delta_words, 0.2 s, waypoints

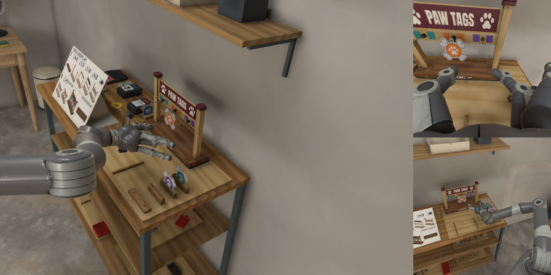R -123 768 1105, 78 25 58, 60 -1 -80, 72, tips 0 -65 176, 30 126 155, 0 31 178, -30 123 159. Base. Camera 937, 6 57 82, 99 -10 0

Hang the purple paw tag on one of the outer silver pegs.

R right 3 down 8 near 55 tipaway 0 close 1t500500500i500500501m500500500r500503497 B500500500
